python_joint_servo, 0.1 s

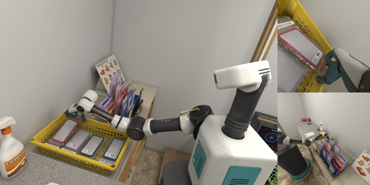R joints 53 20 55 1 -71 -7, 643 -484 931, -9 -26 -96, 98 -19 -4, 58, tips 15 5 124, 21 42 63, 4 115 124, -10 38 59, -21 38 54. Torso joints 341. Base. Camera 353 466 1650, -6 -89 -45, -99 0 13
arm.servo_j([0.924, 0.356, 0.952, 0.010, -1.239, -0.117])
arm.gripper.move(0.058)
arm.move_thumb(0.015, 0.005, 0.124)
arm.move_index(0.021, 0.042, 0.063)
arm.move_middle(0.004, 0.115, 0.124)
arm.move_ring(-0.010, 0.038, 0.059)
arm.move_little(-0.021, 0.038, 0.054)
torso.move(0.341)
base.move(0.000, 0.000, 0.000)

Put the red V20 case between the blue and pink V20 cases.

arm.servo_j([0.924, 0.356, 0.954, 0.010, -1.239, -0.117])
arm.gripper.move(0.056)
arm.move_thumb(0.015, 0.011, 0.124)
arm.move_index(0.021, 0.042, 0.064)
arm.move_middle(0.004, 0.111, 0.125)
arm.move_little(-0.021, 0.037, 0.054)
